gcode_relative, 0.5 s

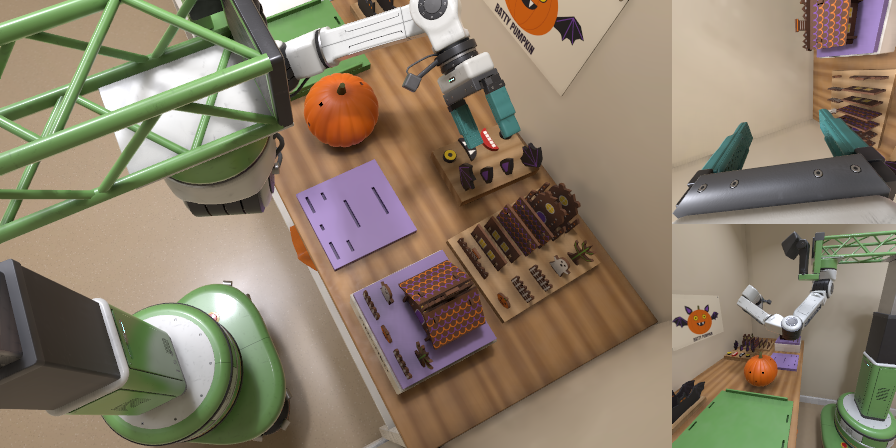R 749 -50 380, 4 -90 -43, -9 42 -90, 94. Base. Camera 331 -334 1076, 16 33 -93, 90 -43 0

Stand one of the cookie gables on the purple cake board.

G91 G1 X58.3 Y-16.1 Z-66.4 A5.2 B21.2 C12.3 S27.5
